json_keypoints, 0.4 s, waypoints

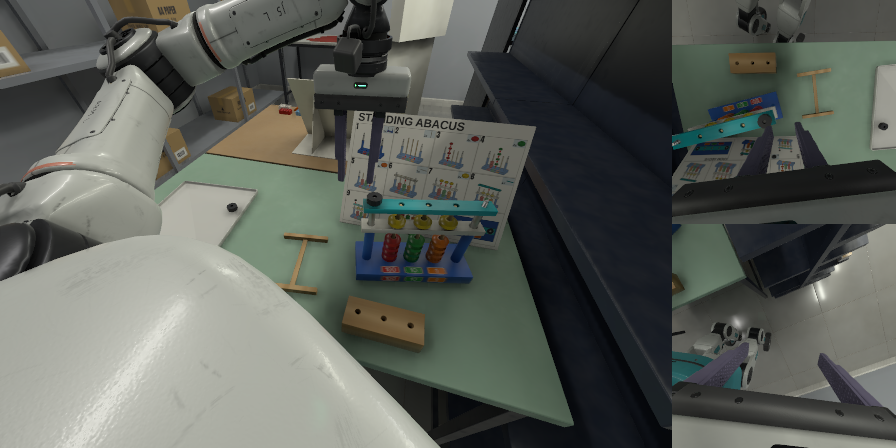R 250 -340 286, 0 0 -100, 0 -100 0, 128. L 422 310 247, 0 0 -100, -61 79 0, 40. Base. Head 46 44. Camera 127 59 493, 50 52 -69, 72 -70 0
{"right": {"points": [250.4, -340.2, 406.3, 250.4, -266.0, 286.4, 250.4, -414.0, 286.3]}, "left": {"points": [421.8, 310.3, 367.4, 403.7, 334.3, 247.3, 440.6, 286.5, 247.4]}, "base": [0.0, 0.0, 0.000], "head": [0.800, 0.768]}

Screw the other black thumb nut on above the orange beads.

{"right": {"points": [250.6, -340.0, 406.8, 250.6, -266.0, 286.9, 250.6, -414.0, 286.8]}, "left": {"points": [396.8, 384.3, 348.9, 368.7, 394.9, 228.9, 425.4, 374.2, 228.9]}, "base": [-0.2, 0.0, 0.000]}
